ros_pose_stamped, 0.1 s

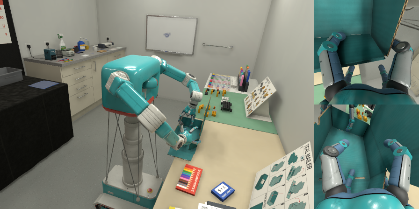R 438 -72 843, 31 91 -27, 88 -38 -29, 100, tips 0 -57 123, 56 0 123, 0 57 123, -55 0 124. L 355 160 815, -24 10 -97, -72 -69 10, 100, tips 0 57 123, 65 0 122, 0 -56 123, -56 0 123. Base. Camera 544 -1134 1511, -28 87 -41, 94 33 5
right_pose: {position: {x: 0.4379, y: -0.0717, z: 0.8426}, orientation: {x: -0.711, y: -0.361, z: -0.431, w: 0.422}}
right_gripper: {position: 0.1005}
right_thumb: {thumb_x: 0.0000, thumb_y: -0.0571, thumb_z: 0.1234}
right_index: {index_x: 0.0565, index_y: 0.0000, index_z: 0.1235}
right_middle: {middle_x: 0.0000, middle_y: 0.0568, middle_z: 0.1232}
right_ring: {ring_x: -0.0554, ring_y: 0.0000, ring_z: 0.1235}
left_pose: {position: {x: 0.3551, y: 0.1597, z: 0.8152}, orientation: {x: 0.910, y: -0.393, z: -0.131, w: 0.000}}
left_gripper: {position: 0.0996}
left_thumb: {thumb_x: 0.0000, thumb_y: 0.0569, thumb_z: 0.1234}
left_index: {index_x: 0.0650, index_y: 0.0000, index_z: 0.1217}
left_middle: {middle_x: 0.0000, middle_y: -0.0562, middle_z: 0.1230}
left_ring: {ring_x: -0.0563, ring_y: 0.0000, ring_z: 0.1234}
base: {forward: 0.0000, left: 0.0000, turn_left: 0.000}

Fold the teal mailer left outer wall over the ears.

right_pose: {position: {x: 0.4384, y: -0.0719, z: 0.8409}, orientation: {x: -0.710, y: -0.362, z: -0.432, w: 0.422}}
right_gripper: {position: 0.1000}
right_thumb: {thumb_x: 0.0000, thumb_y: -0.0572, thumb_z: 0.1234}
right_index: {index_x: 0.0568, index_y: 0.0000, index_z: 0.1235}
right_middle: {middle_x: 0.0000, middle_y: 0.0558, middle_z: 0.1230}
right_ring: {ring_x: -0.0960, ring_y: 0.0000, ring_z: 0.1054}
left_pose: {position: {x: 0.3560, y: 0.1601, z: 0.8147}, orientation: {x: 0.910, y: -0.392, z: -0.131, w: 0.000}}
left_gripper: {position: 0.1002}
left_thumb: {thumb_x: 0.0000, thumb_y: 0.0566, thumb_z: 0.1234}
left_index: {index_x: 0.0454, index_y: 0.0000, index_z: 0.1234}
left_middle: {middle_x: 0.0000, middle_y: -0.0567, middle_z: 0.1233}
left_ring: {ring_x: -0.0565, ring_y: 0.0000, ring_z: 0.1233}
